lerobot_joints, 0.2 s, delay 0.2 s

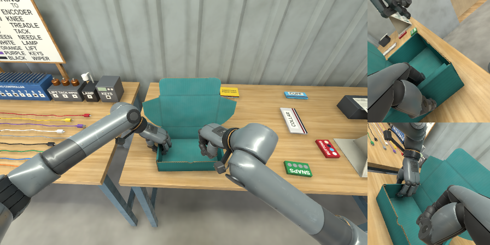R joints 10 41 -36 139 20 -71 28, 466 -71 156, 16 9 -98, 83 53 18, 0, tips 35 50 87, 23 38 120, 6 44 77, -13 40 70. L joints 36 44 -43 97 84 -69 -52, 538 101 39, 1 0 -100, 3 100 0, 6, tips 17 -41 124, 25 -63 124, 6 -63 123, -14 -62 121. Torso joints 651. Base. Head 0 46. Camera 130 0 627, 70 0 -72, 0 -100 0
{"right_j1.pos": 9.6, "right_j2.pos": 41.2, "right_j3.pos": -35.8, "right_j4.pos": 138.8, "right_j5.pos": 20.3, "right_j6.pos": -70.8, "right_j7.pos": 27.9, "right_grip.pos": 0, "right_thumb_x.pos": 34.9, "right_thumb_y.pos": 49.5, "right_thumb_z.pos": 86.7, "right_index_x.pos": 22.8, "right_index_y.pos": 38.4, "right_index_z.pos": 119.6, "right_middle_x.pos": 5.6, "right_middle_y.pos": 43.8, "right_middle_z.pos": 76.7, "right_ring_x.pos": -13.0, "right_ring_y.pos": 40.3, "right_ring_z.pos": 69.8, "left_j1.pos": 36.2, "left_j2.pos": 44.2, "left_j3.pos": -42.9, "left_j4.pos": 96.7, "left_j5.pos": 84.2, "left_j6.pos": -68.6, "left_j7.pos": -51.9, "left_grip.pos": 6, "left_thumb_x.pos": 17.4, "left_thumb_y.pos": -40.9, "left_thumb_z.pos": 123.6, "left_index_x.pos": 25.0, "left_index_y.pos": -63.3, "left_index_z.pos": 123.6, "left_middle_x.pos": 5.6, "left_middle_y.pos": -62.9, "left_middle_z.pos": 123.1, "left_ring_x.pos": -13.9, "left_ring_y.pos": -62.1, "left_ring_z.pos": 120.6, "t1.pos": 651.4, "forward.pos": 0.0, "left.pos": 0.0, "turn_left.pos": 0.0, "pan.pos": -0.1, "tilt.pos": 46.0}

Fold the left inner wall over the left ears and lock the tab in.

{"right_j1.pos": 11.2, "right_j2.pos": 34.4, "right_j3.pos": -43.4, "right_j4.pos": 135.1, "right_j5.pos": 6.2, "right_j6.pos": -71.8, "right_j7.pos": 34.5, "right_grip.pos": 0, "right_thumb_x.pos": 26.9, "right_thumb_y.pos": 44.6, "right_thumb_z.pos": 81.6, "right_index_x.pos": 23.8, "right_index_y.pos": 47.4, "right_index_z.pos": 123.6, "right_middle_x.pos": 5.6, "right_middle_y.pos": 43.6, "right_middle_z.pos": 74.5, "right_ring_x.pos": -13.0, "right_ring_y.pos": 40.3, "right_ring_z.pos": 66.8, "left_j1.pos": 35.9, "left_j2.pos": 44.2, "left_j3.pos": -42.9, "left_j4.pos": 96.3, "left_j5.pos": 84.4, "left_j6.pos": -68.4, "left_j7.pos": -52.3, "left_grip.pos": 1, "left_thumb_x.pos": 21.7, "left_thumb_y.pos": -65.1, "left_thumb_z.pos": 113.4, "left_index_x.pos": 24.0, "left_index_y.pos": -45.5, "left_index_z.pos": 116.6, "left_middle_x.pos": 5.6, "left_middle_y.pos": -52.1, "left_middle_z.pos": 118.1, "left_ring_x.pos": -13.9, "left_ring_y.pos": -57.3, "left_ring_z.pos": 119.0, "t1.pos": 651.1, "forward.pos": 0.0, "left.pos": 0.0, "turn_left.pos": 0.0, "pan.pos": -0.1, "tilt.pos": 46.0}
